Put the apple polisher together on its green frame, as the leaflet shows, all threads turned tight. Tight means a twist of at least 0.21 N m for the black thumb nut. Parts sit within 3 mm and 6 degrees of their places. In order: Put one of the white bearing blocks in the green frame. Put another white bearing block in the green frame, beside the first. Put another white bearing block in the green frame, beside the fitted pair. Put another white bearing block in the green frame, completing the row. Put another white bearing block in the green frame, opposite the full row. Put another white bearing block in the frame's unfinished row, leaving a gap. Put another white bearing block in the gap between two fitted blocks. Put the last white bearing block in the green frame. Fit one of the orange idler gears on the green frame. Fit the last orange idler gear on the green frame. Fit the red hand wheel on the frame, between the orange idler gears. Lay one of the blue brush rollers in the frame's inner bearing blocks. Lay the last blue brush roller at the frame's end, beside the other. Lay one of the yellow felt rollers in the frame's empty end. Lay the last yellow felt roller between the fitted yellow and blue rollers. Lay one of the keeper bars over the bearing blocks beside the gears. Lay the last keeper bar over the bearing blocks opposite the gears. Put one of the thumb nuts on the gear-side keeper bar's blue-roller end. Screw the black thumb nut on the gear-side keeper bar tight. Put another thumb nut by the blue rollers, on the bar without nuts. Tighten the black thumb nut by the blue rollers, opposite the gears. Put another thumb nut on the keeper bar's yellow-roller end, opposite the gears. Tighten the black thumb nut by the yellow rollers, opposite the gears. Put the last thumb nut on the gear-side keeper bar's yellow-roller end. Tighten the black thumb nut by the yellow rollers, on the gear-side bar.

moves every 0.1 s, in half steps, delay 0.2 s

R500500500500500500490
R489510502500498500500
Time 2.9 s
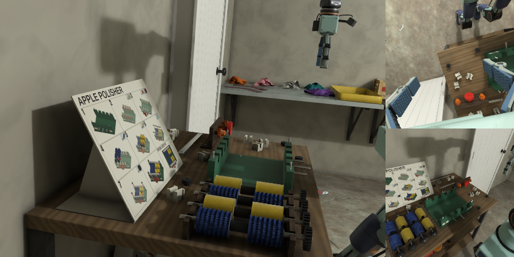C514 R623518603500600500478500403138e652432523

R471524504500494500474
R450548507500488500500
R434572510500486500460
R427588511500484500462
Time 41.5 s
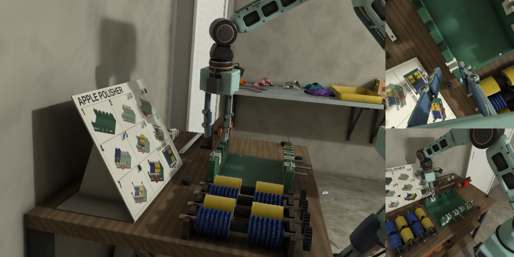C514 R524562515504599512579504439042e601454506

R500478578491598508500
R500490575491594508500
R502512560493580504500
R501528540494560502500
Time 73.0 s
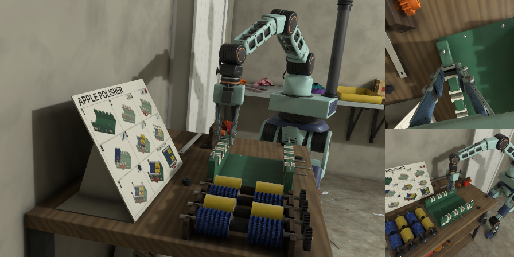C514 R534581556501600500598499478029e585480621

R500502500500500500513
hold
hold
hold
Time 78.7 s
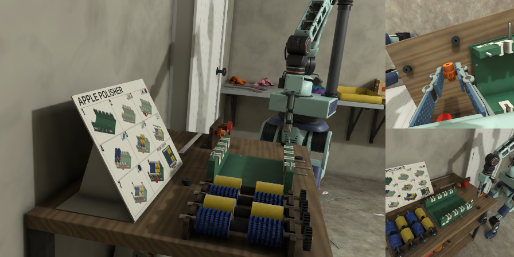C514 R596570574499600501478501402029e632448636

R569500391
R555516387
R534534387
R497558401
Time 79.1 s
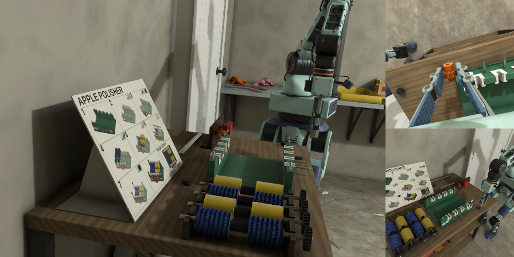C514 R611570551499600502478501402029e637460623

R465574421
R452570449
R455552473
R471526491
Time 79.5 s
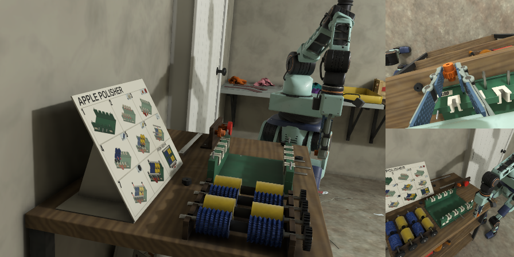C514 R607583533500600502478502402029e632479609

hold
hold
hold
R496498501
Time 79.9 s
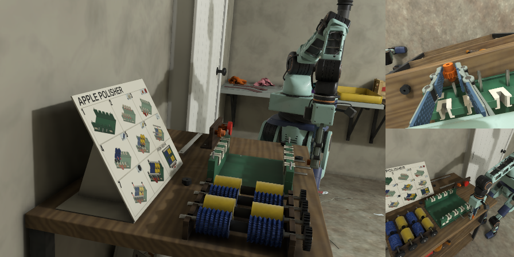C514 R603587532500600500478500402029e630481608

R491498502
R484500503
R480500504
R487500503
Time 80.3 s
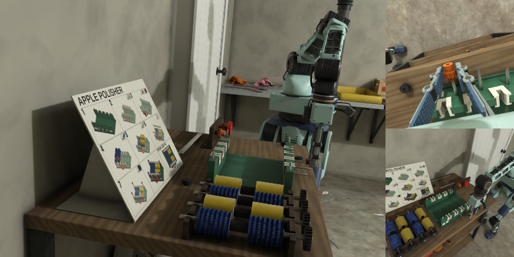C514 R602587533500600500478500402029e629481608

hold
hold
R481498503
R464500508
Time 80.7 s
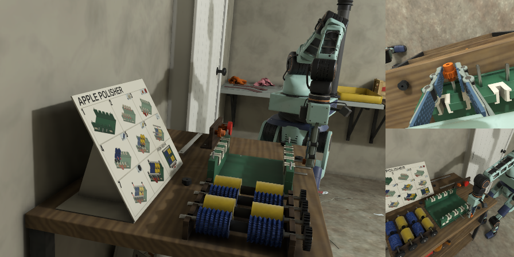C514 R600587533500600500478500402029e628481608

R455500510
R464500508
R480500504
hold
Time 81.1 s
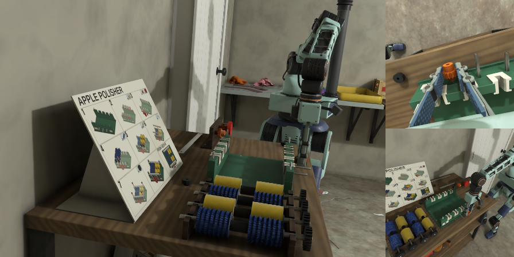C514 R592587535500600500478500402029e624481608

hold
R500500500500500500513
hold
hold
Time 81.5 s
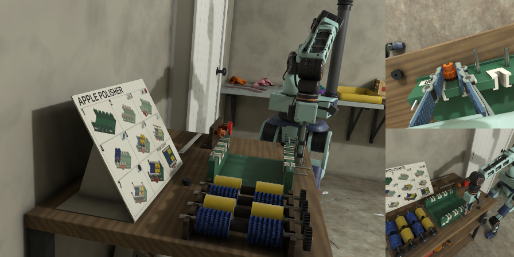C514 R591587535500600500478500402031e624481608

hold
R500496500
R500476500
R500454500e508482509
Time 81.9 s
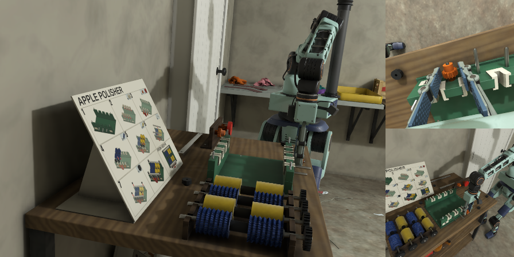C514 R591587535500600500478500402042e624481608

R500440500
R499438501
R488426511
R473420524500498500500
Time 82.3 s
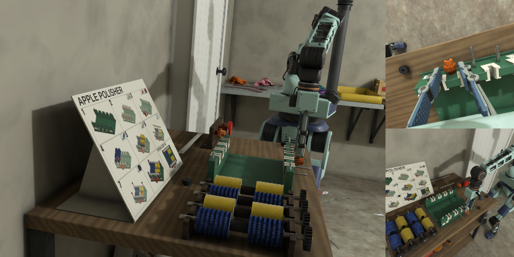C514 R591575535500600500478500402042e625476611

R446430548
R422450569501496499508
R409464578501496499500
R408472580500496500500
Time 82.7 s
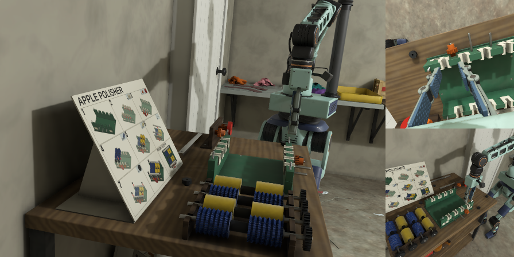C514 R580560545500600500480500402043e621465619

R410482580501496501500
R415492576503496500500
R437512553
R463528530500498500500
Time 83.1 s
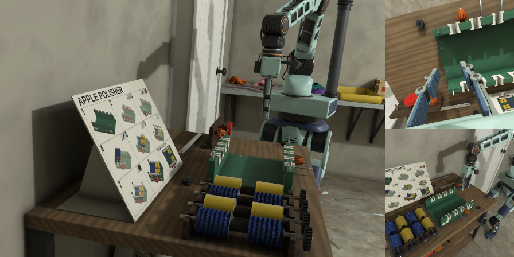C514 R561556562500600500483500401050e613457627

R486524515
R496508504
R500500500501500501500
hold
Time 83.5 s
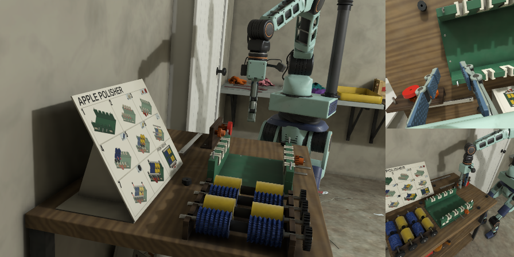C514 R556560566501600500484500401050e610457627

hold
B499502498
B497506495
B496511492
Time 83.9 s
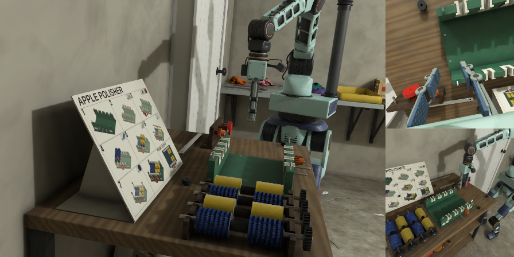C514 R556560566500600500484500401050e611457627

B494515489
B493518485
B491522482
B490526480
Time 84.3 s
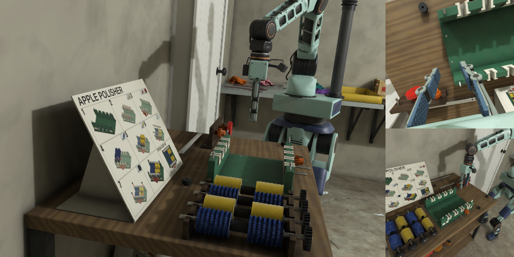C514 R558560568500600500480500402050e615457627

B488529477
B487531475
B487534473
B486536472
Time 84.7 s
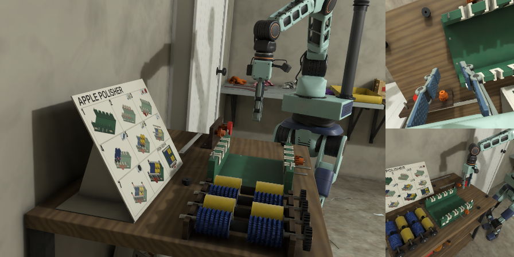C514 R563560571500600500474500403050e623457626

B485537470
B485538470
B485539469
B486538470
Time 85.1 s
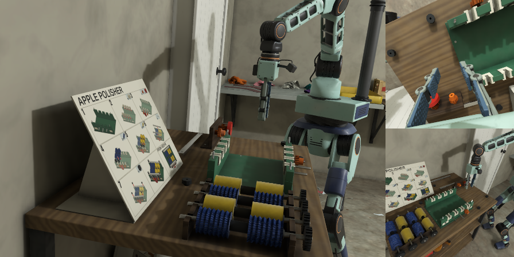C514 R569560575500600500465500406050e634457624

B486537470
B486537471
B486535472
B486534473
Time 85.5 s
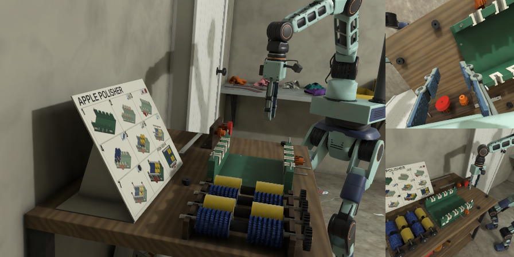C514 R576560578500600500457500410050e645457621

B488531476
B489528478
B490524480
B491521483
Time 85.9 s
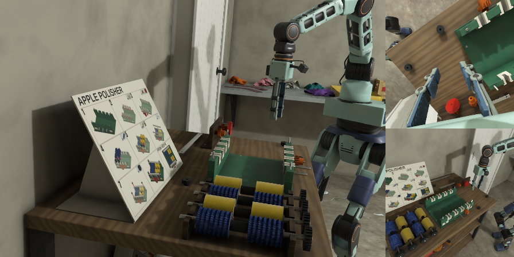C514 R581560580500600500450500413050e654457618

B493517486
B495513489
B496509493
B498505497
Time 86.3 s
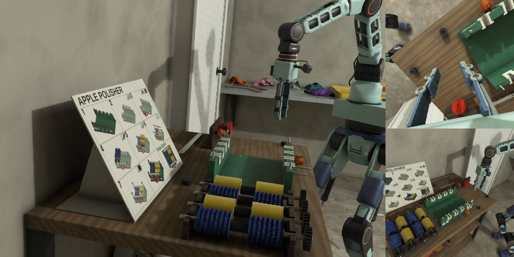C514 R585560581500600500446500416050e658457616

hold
B501502498
B502504496
B503508494
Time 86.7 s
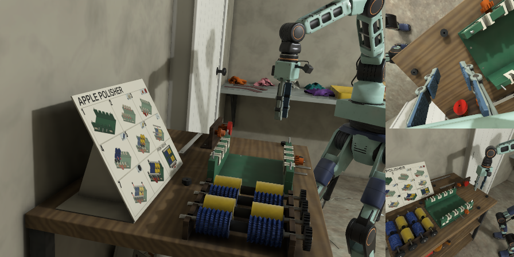C514 R585560581500600500446500416050e659457615

B504510492
B505512490
B506515488
B507517487
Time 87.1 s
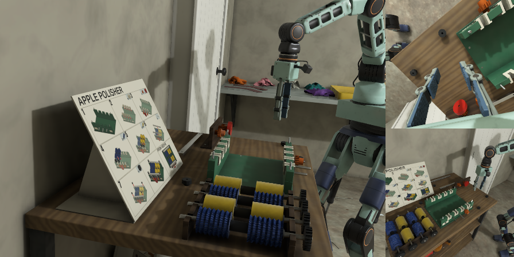C514 R584560580500600500444500417050e659457612

B508519485
B509521483
B510524481
B511525480
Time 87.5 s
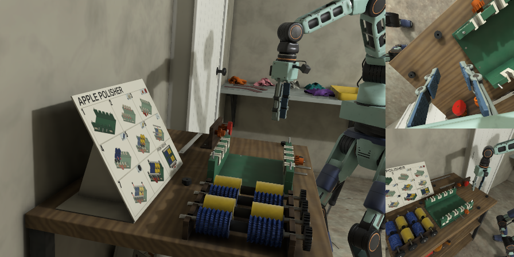C514 R582560577500600500440500420050e658457606

B512527478
B512529477
B513531475
B514532474
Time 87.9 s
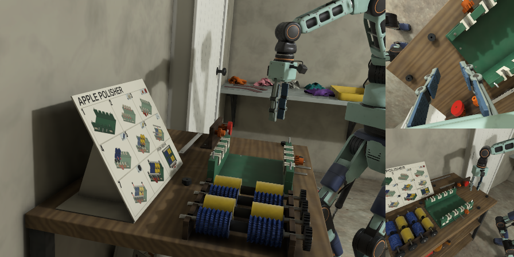C514 R579560573500600500435500424050e657457597

B515533473
B515535472
B516536471
B516536470
